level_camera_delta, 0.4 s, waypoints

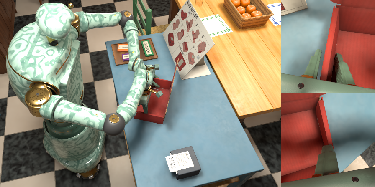R 21 1127 691, 8 95 -29, -23 -26 -94, 0. L 95 1181 911, 61 79 1, -25 20 -95, 29. Base. Camera 1213, 0 82 58, 100 1 0

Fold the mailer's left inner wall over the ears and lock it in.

R500507499500500500500 L501516501500500499490 B500500500
